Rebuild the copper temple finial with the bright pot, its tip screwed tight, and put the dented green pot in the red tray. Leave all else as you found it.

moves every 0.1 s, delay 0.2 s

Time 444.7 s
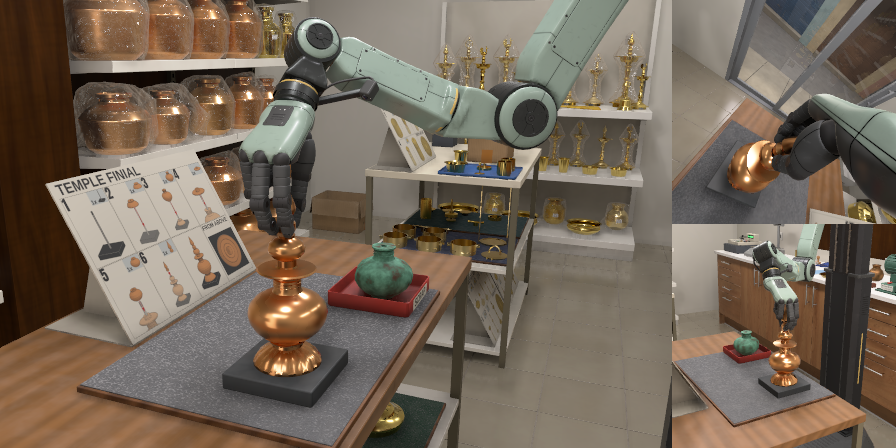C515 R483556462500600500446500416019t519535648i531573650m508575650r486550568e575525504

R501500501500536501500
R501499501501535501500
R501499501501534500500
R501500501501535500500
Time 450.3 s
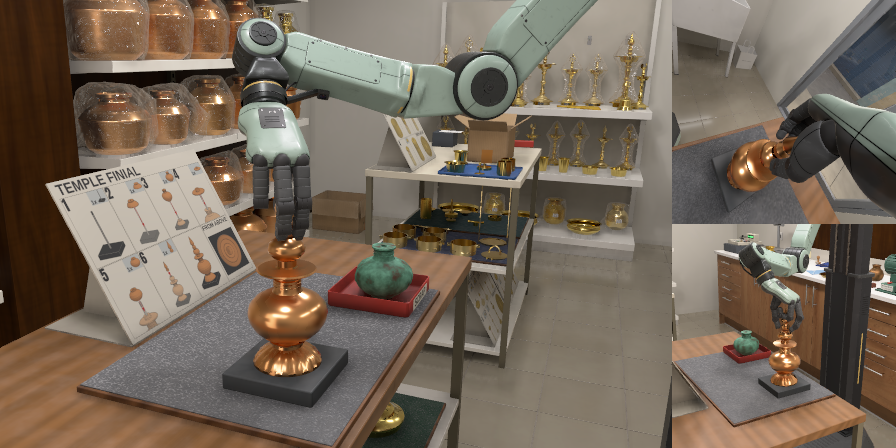C515 R483557462499600500538501408035t519529649i531583650m508584650r487548580e551508501

R500498500500481499500
hold
hold
hold
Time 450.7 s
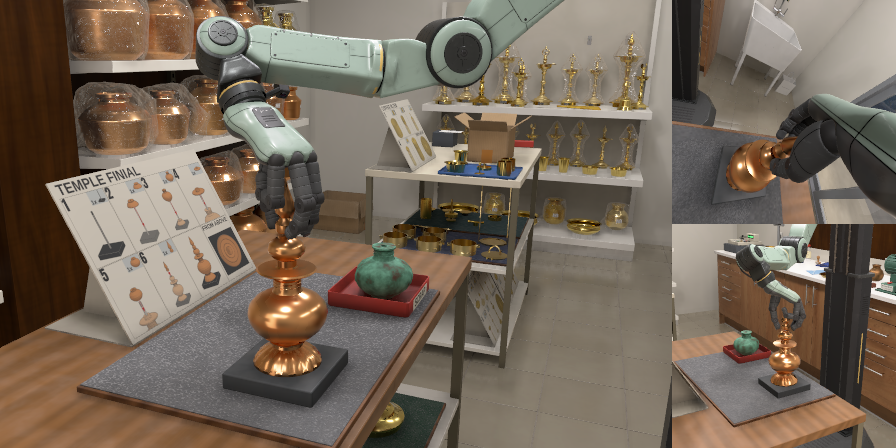C515 R483556462500600500566500424035t519529649i531583650m508584650r487548580e543500498

R500500500t500503500i500497500m500497500
Rt500506500i500494500m500494500
hold
Rt500505500i500494500m500494500
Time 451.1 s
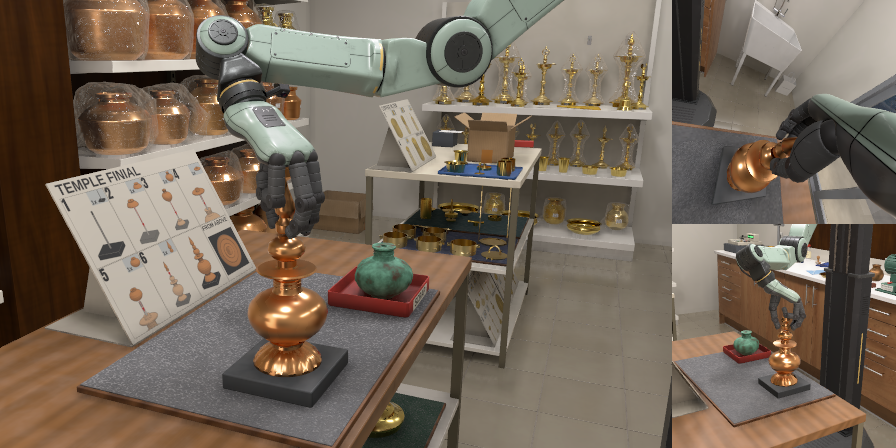C515 R483556462500600500565500424030t520532649i531580650m508581650r487548580e543500498

Rt500500499i500494500m500494500
Ri500494500m500494500
Rt500502499i500499499m500499499
Rt501509499i499498499m500498498r500500499
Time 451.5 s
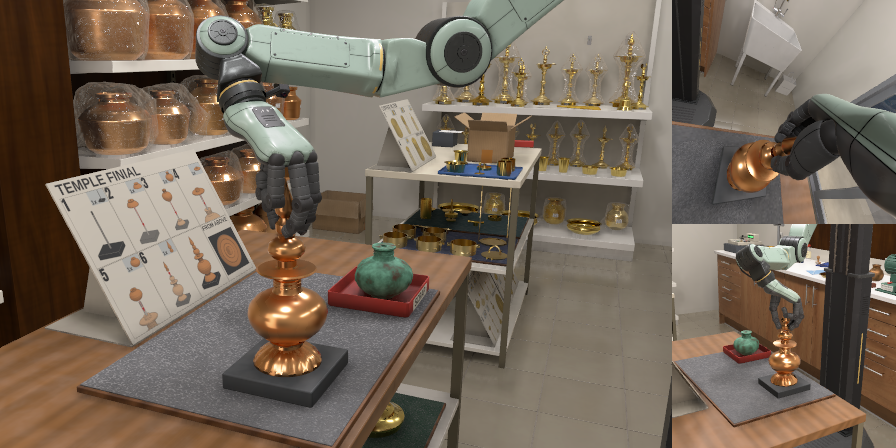C515 R483556462500600500565500424023t519532649i531574651m508575651r487548580e543500498

Rt501514498i499497499m500496498r500500496
Rt501516497i499494499m500494498
R500500499500505500500t501514497i499494498r500500496
R500500499500519500500i499493498m500492497r500500497
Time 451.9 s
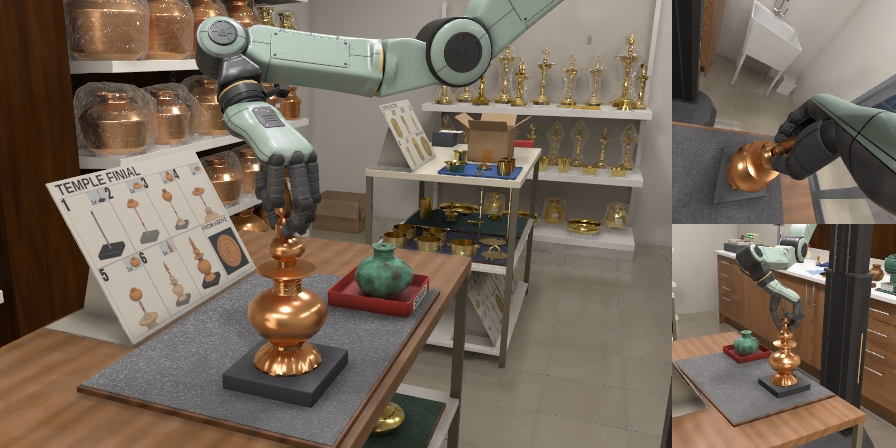C515 R483556462500600500565500424021t519535649i531574650m508575650r487548577e543500498

R500500500500532500500m500493497r500500497
R501500500500539500500r500501497
R500500500500542500500r500501497
R500500500500542500500
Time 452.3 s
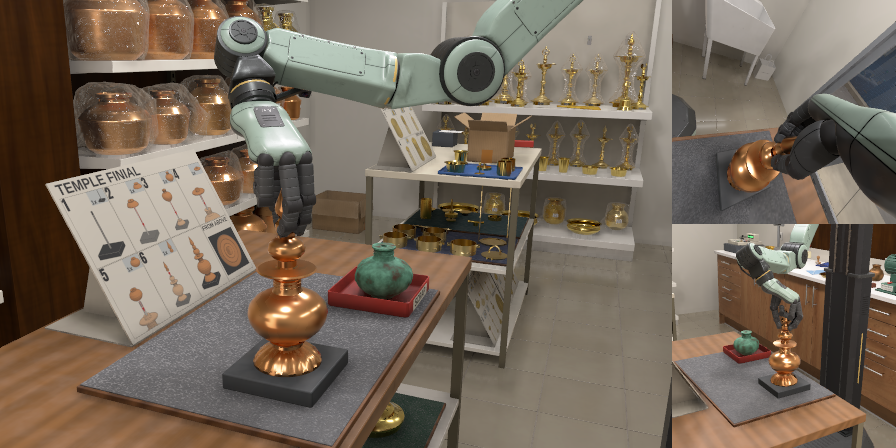C515 R483556462500600501528501404020t520535649i531573650m508575650r487548573e553510502

R501500500500542501500r500501497
R501500500500542501500
R500500500500540501500
R500500500500538501500r500502498
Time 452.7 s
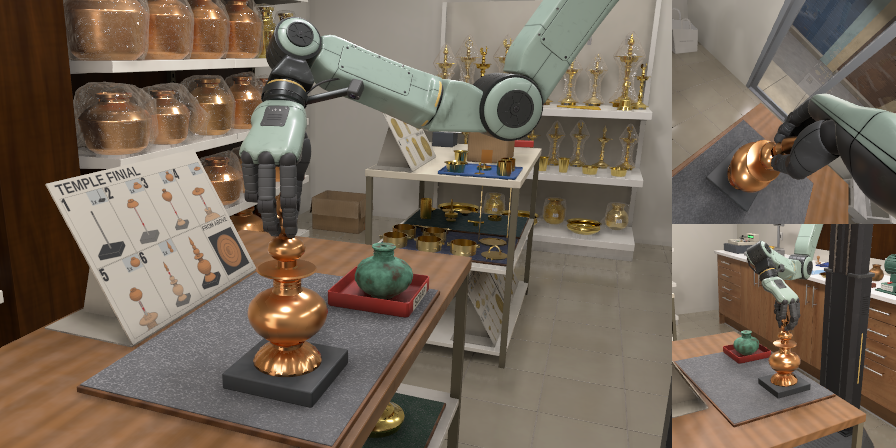C515 R483556462501600501464501407020t519535649i531573650m508575650r487550569e570523504

R501500500500537501500
R500500500500536501500
R500500500500534500500
R501500501501534500500
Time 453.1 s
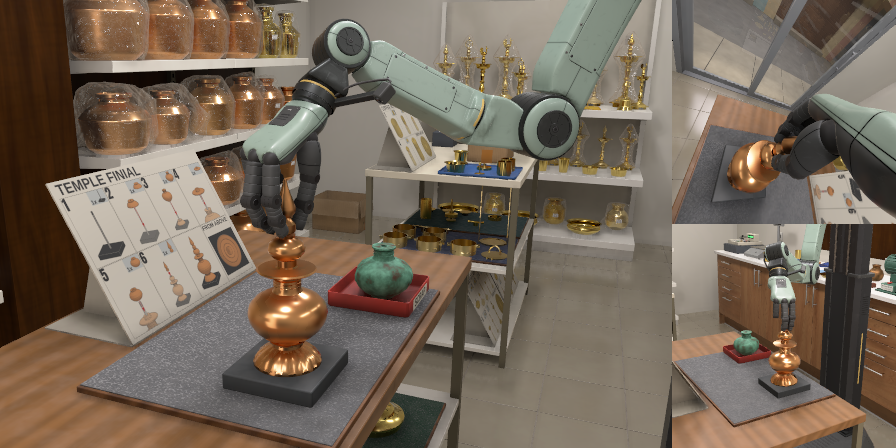C515 R483556462500600500419500441020t519535649i531574650m508575650r486552567e583528503

R501500501501534500500
R500500500501534500500
R501500500501534500500
R501500501501535500500
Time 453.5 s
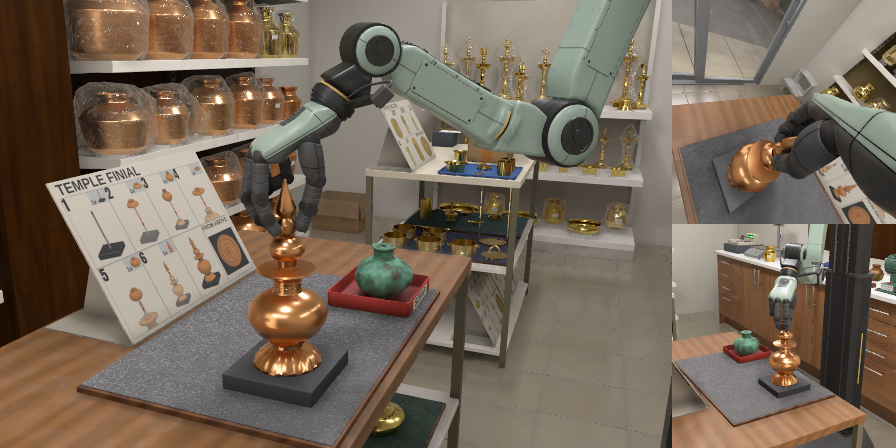C515 R482556462500600499401500490020t519535649i531574650m508575650r486552567e587530499

R500500501501537500500
R501500500501537500500
R501500500501539500500
R501500501501540499500
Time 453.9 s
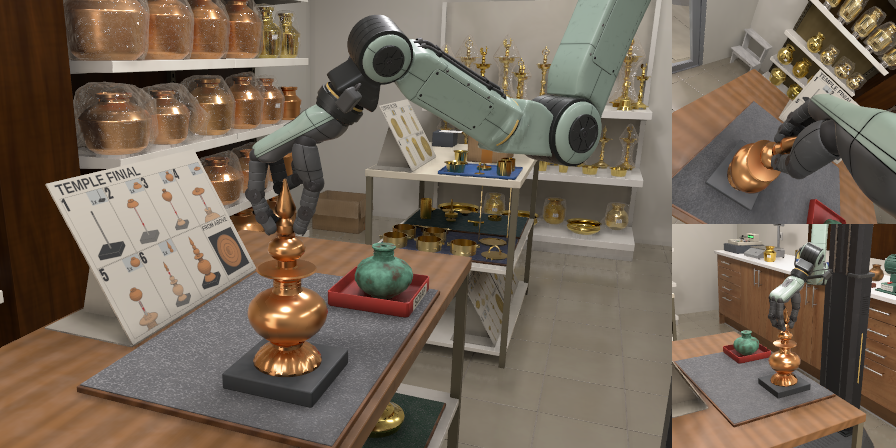C515 R482556462499600499410500544020t520536649i531574650m508575650r486552567e584527492

R501500500501541499500
R501500500500541499500
R501500501500538499500
R501499501501523499500
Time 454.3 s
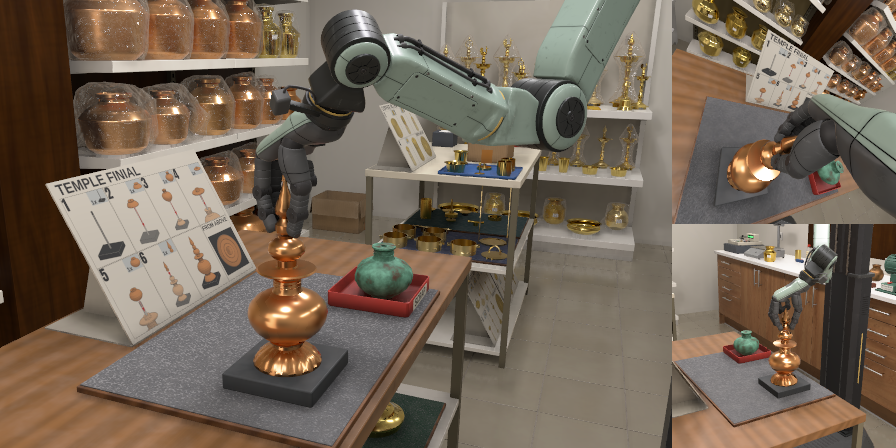C515 R482556462500600500453500588020t520536649i531574650m508575650r486552567e572519482

R501499501501508500500
R501499501500501500500
hold
Rt500510497i499494498m499495498
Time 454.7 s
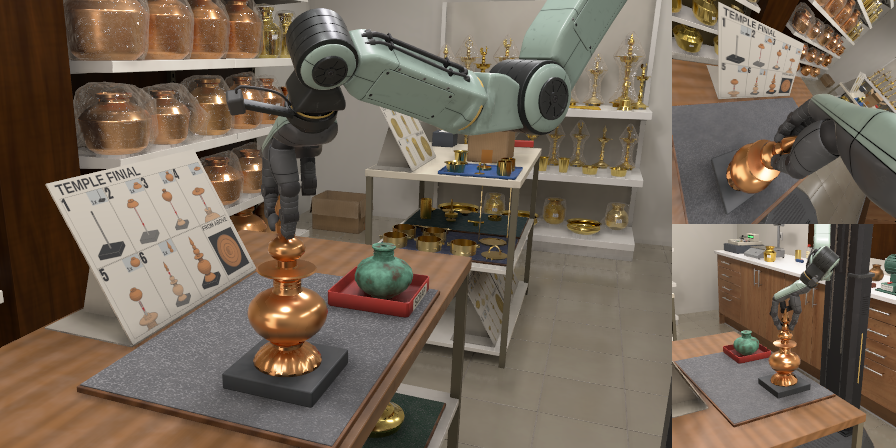C515 R482556462500600501474499596020t521535649i531574650m508575650r486552567e567514478

Rt500503499i500498499m500498499
Rt499500500i500501500m500501500
Rt500499500
Ri500501500m500501500
Ri500501500m500501500
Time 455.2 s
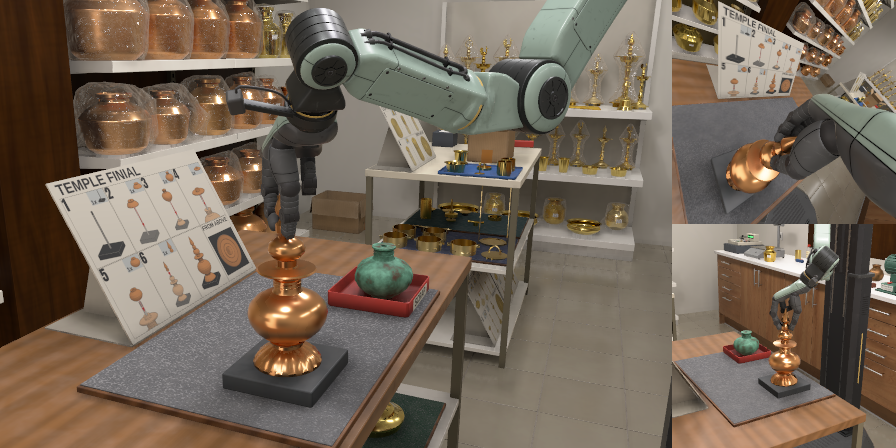C515 R483556462500600501473499596023t521533649i532575650m508576650r486552567e567514478

Rt500498500i500503500m500503500
Rt499494500i499508500m500507500r500499503
Rt499494500r500499506
Rt499497500r500499506
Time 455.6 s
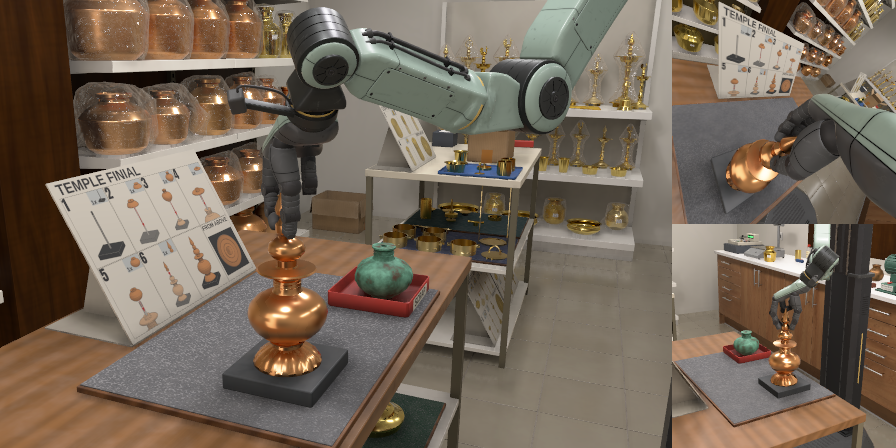C515 R483556462500600501473499596029t520531649i532579650m508579650r487551568e567514478

Rt500501500i500501500r500499507
Rr500499506
R500500500500497500500r500498505
R500500500500482500500
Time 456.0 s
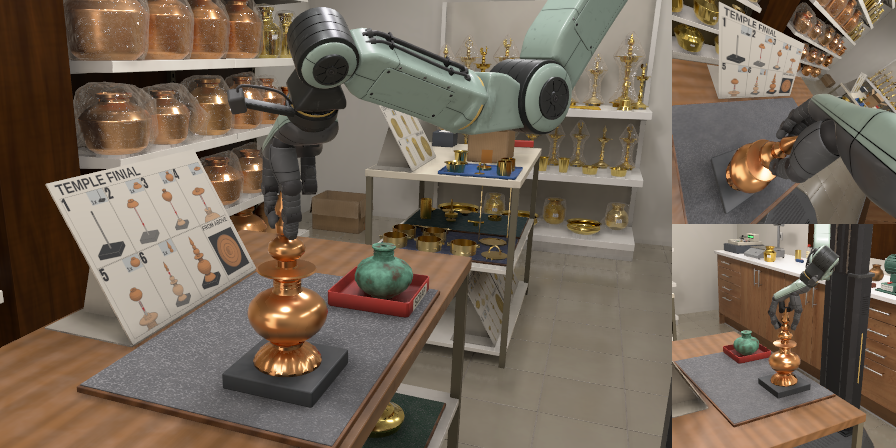C515 R483556462500600500473500596036t520529649i531584650m508583650r487550577e567514478

R501501500500467500500
R501500500500461500500
R501499501499459500500
R500500501499459500500
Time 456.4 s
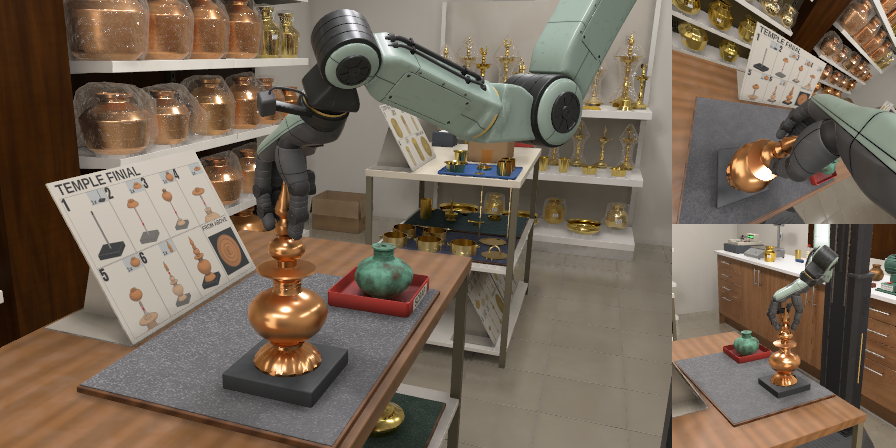C515 R483556462501600501436500577035t520529649i531584650m508583650r487548579e576522484

R500501500500461501500
R500500500499462501500
R500500500499463501500
R500500501499465501500
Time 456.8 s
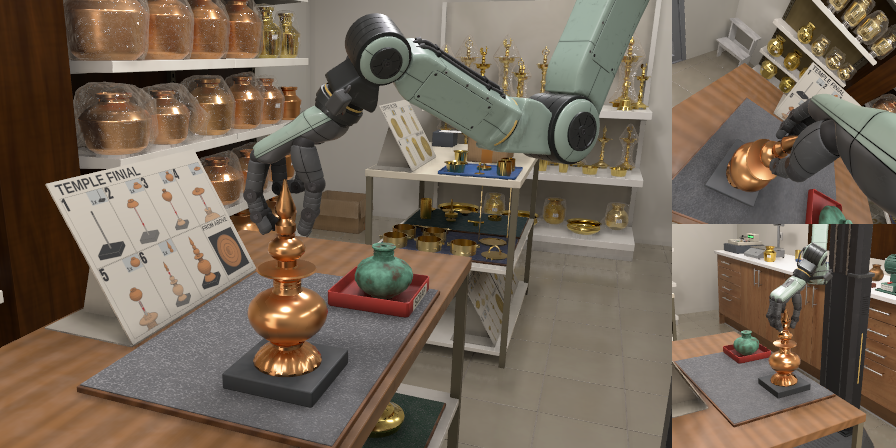C515 R483556462501600501404501527035t520529649i531584650m508583650r487548579e585528494

R500500501499465500500
R499499500499466500500
R499500500499466500500
R499500500499466500500
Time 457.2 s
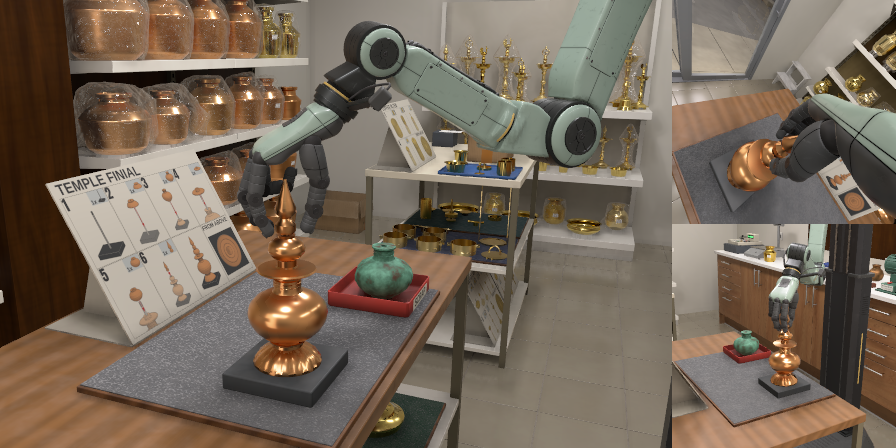C515 R483556462500600501404500474035t520529649i531584650m508583650r487548579e587530500

R500499500499465500500
R500499501499464500500
R499500501500464499500
R499500500500463499500
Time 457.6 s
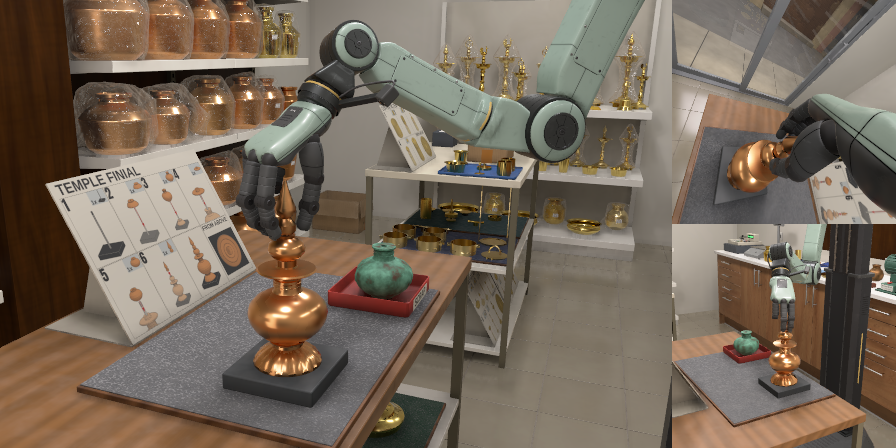C515 R483556462499600501431500428035t520529649i531584650m508583650r487548579e580527503

R499499500499461499500
R500499500499459499500
R500499501500458499500
R499499500500457499500
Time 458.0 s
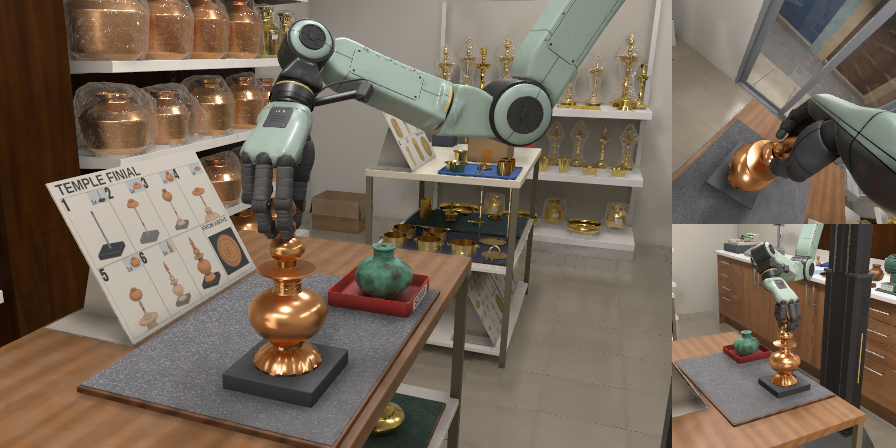C515 R483557462500600501483501401035t520529649i531584650m508583650r487548579e566520504

R499499500499459499500
R500499500500460499500
R500499500500463499500
R500498499500475499500
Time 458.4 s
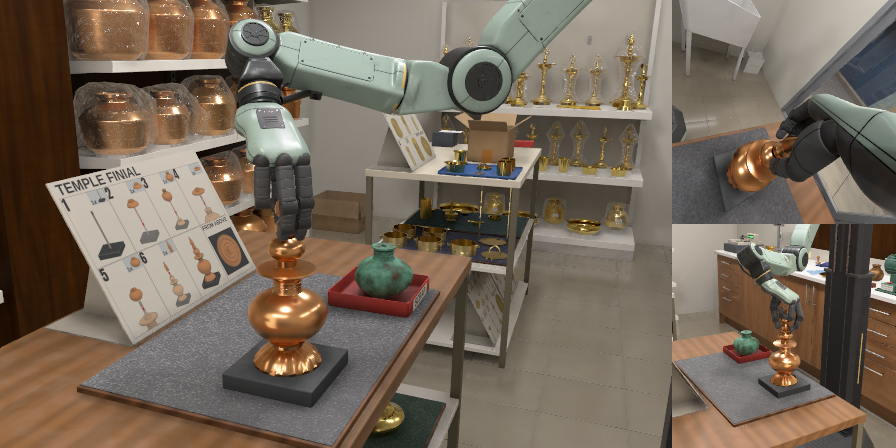C515 R483557462499600500545500411035t520529649i531584650m508583650r487548579e549506501

hold
hold
R501499501
hold
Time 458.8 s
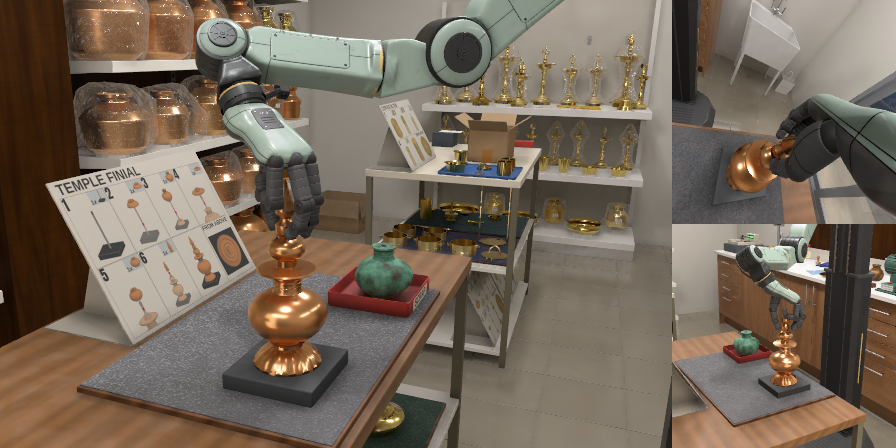C515 R483557462500600500564500423035t520529649i531584650m508583650r487548579e543500498

Rt500502500i500497500m500498500
Rt500506500i500493500m500495500
Rt499506500i500493500m500494500
Rt499506500i499493500m500494500
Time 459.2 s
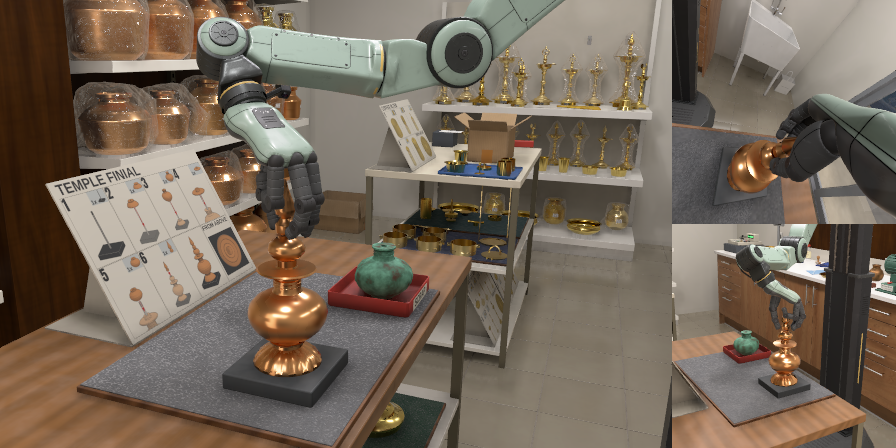C515 R483556462500600500564500423030t520531649i531581651m508581650r487548579e543500498

Rt500500499i499493499m500494499
Rt500500499i500493499m500494499
Rt500505499i500498499m500499499
Rt500511498i500497499m500498499r500500499
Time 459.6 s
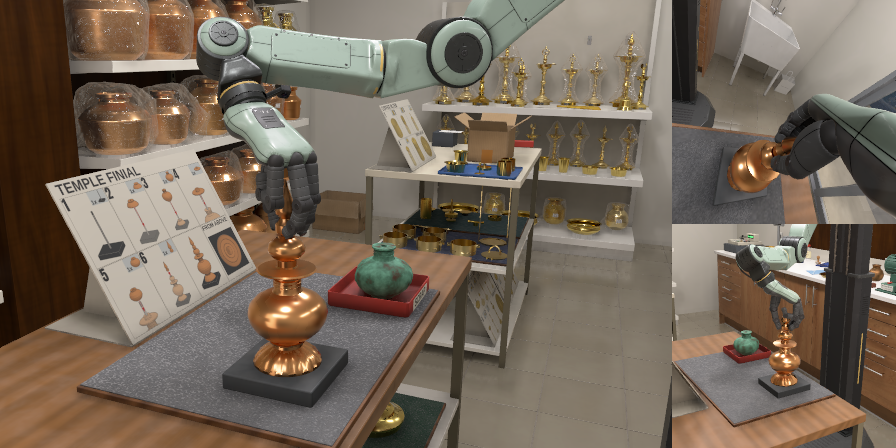C515 R483556462500600500564500423023t520532649i531573650m508575650r487548579e543500498

Rt501516496i499496498m500496498r500500496
Rt501517496i499494498m499494498
Rt501515496r500500496
R500499499500513500500r500500497
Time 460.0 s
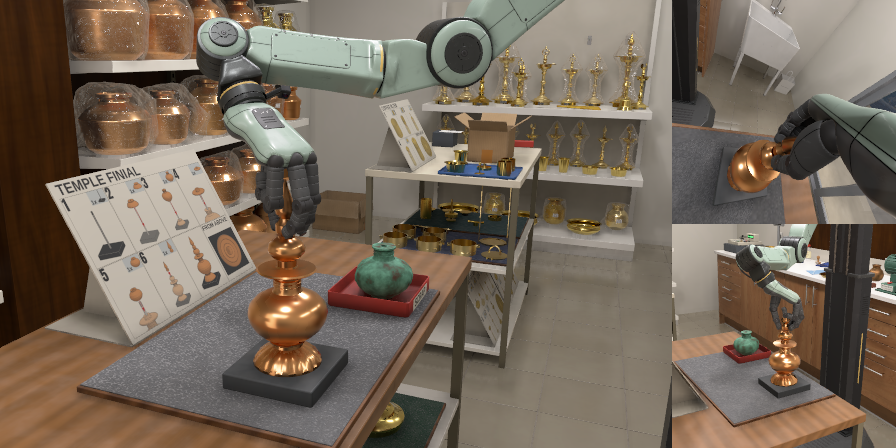C515 R483557462500600500564500423020t520535649i531573650m508575650r487548576e543500498

R500499499500530501500r500500497
R501499500500538501500r500501497
R501500500500541500500
R500500500500542500500i498493498r500501497
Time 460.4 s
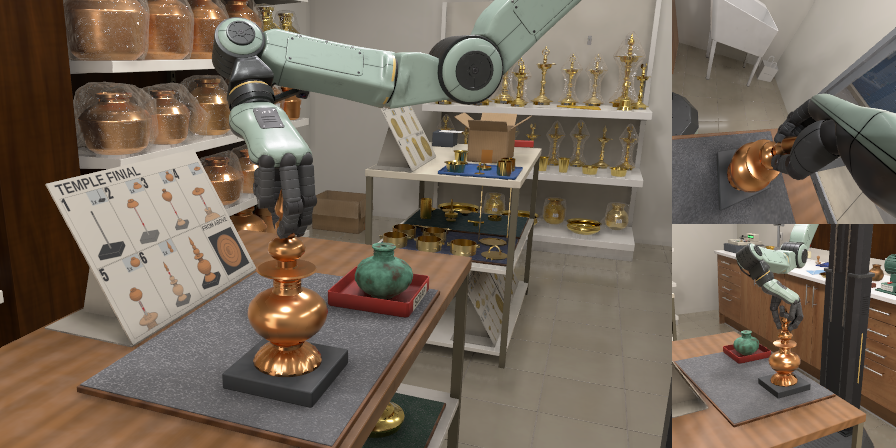C515 R483556462500600501531501405020t519535649i531573650m508575650r487549572e553510502

R500500500500542501500
R500500500500542501500r500501497
R500499500500540501500
R500499500500538501500
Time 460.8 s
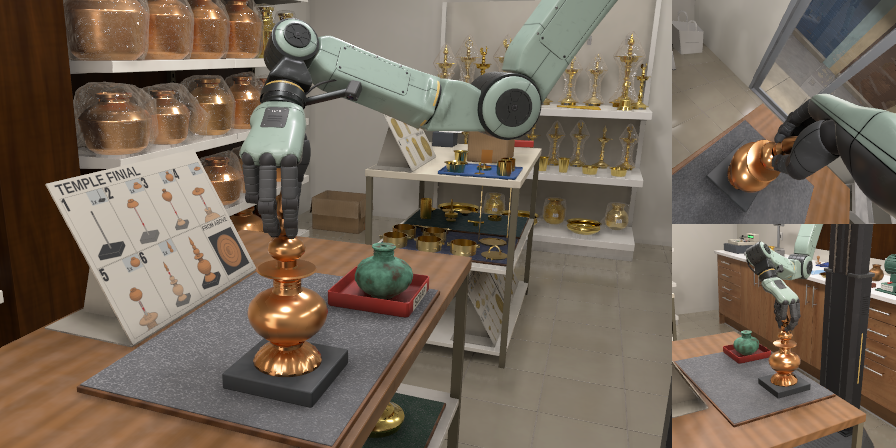C515 R483557462500600501467501406020t519535649i531573650m508575650r487550569e569522504

R500500500500537500500t503514497r500502499
R500499500500536500500
R500499501500535501500
R501500501500534501500
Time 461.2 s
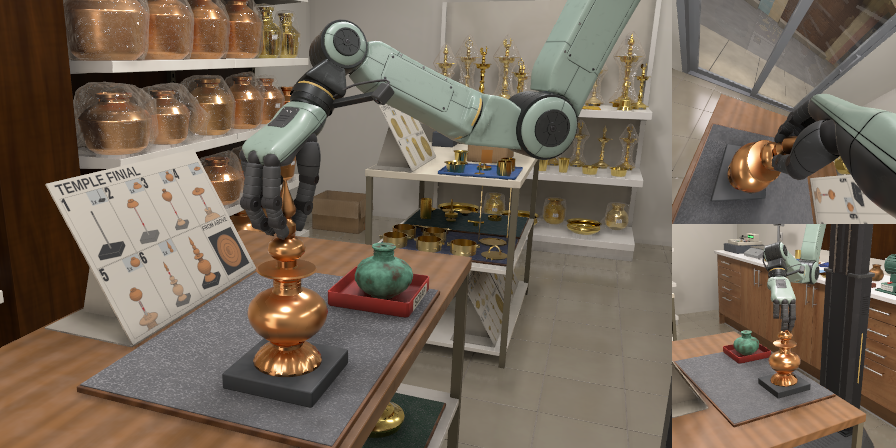C515 R483557462501600500421501439020t519536649i531573650m507575650r487552567e582528503

R501499500501534500500
R500499500501534500500
R500500501500534500500
R501499501500535500500
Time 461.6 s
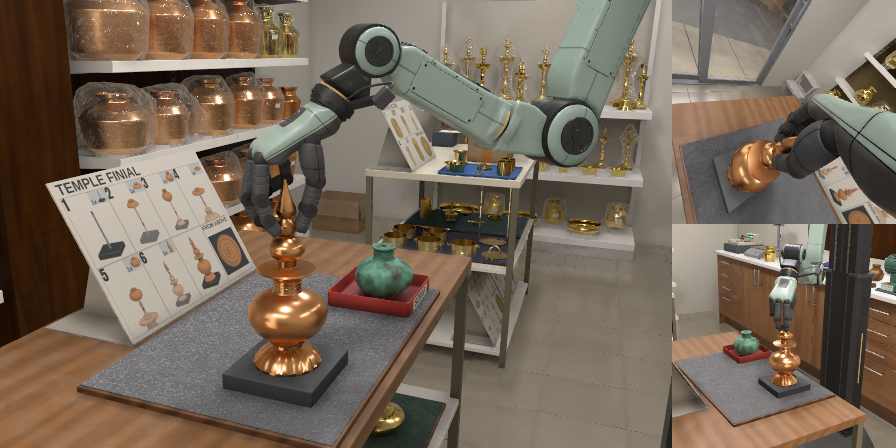C515 R483557462500600500402500481020t519536649i531574650m508576650r487552567e587530500

R501499501501536500500
R500500500501536500500
R500499500501537499500
R501499501500539499500
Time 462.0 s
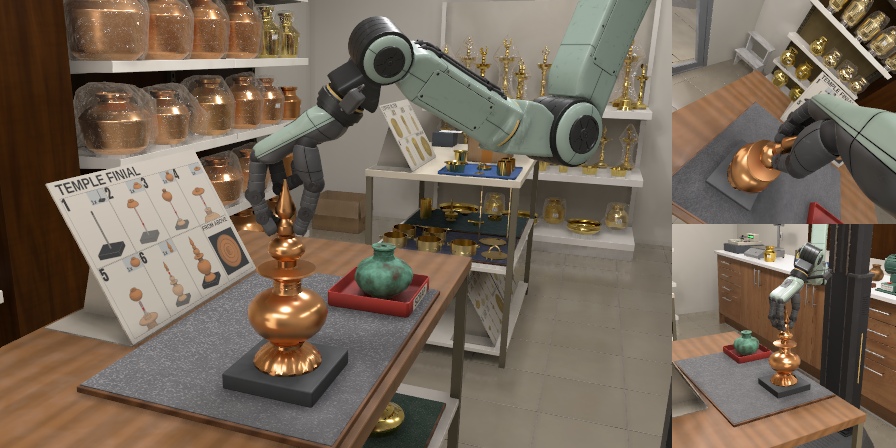C515 R482557462500600500409500541020t520536649i531574650m508576650r487552567e584527492

R501500501500541500500
R501499501501541500500
R501499501501540499500
R501499501500528499500
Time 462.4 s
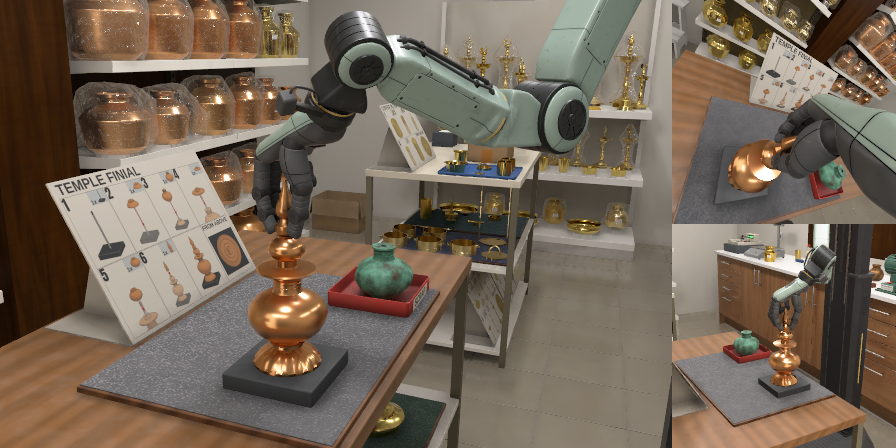C515 R482557462499600500449500586020t520536649i531574650m508575650r487552567e573520482

R501499501500512499500
hold
hold
Rt500509497i499494498m500496498
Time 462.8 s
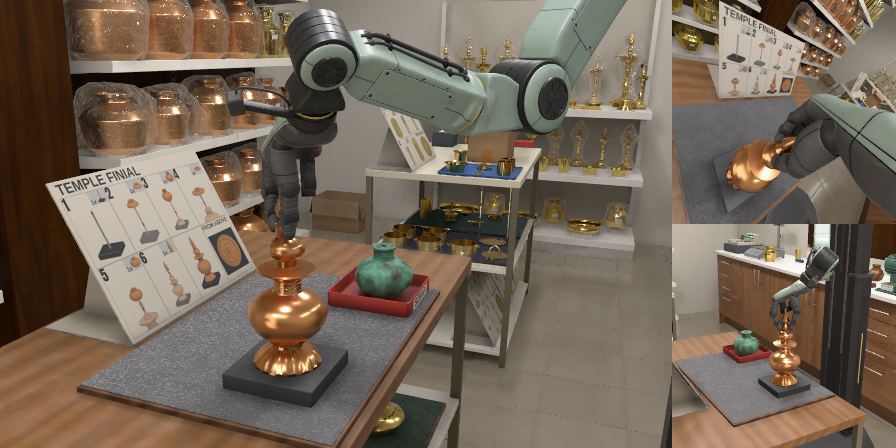C515 R482557462500600500474500596020t520536649i531574650m508575650r487552567e567514478

Rt500502500i500499500m500499500
Rt499500500i500501500m500501500
Rt500499500
Ri500501500m500501500
Ri500501500m500502500
